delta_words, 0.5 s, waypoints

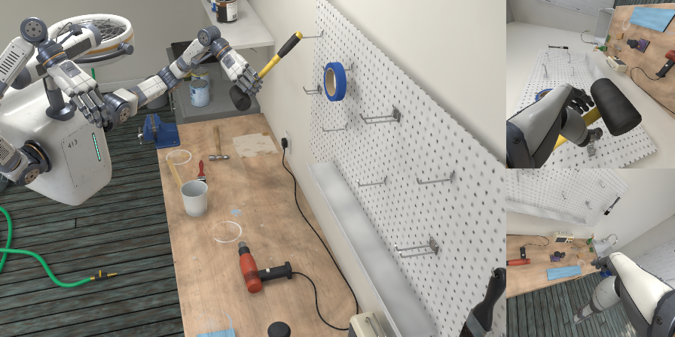R -422 637 1092, 0 100 0, 85 0 -53, 96, tips 15 -12 123, 21 106 124, 4 106 125, -13 107 122, -28 104 102. L -25 807 1525, 66 75 12, -19 1 98, 45, tips 15 -15 124, 21 -76 125, 4 -73 125, -12 -73 122, -28 -77 109. Camera 1481, -2 60 80, 100 3 0

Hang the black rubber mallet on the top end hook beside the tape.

R right 0 L left 10 up 14 near 1 open 4t500501500i500497500m500494501r499493499l500496500
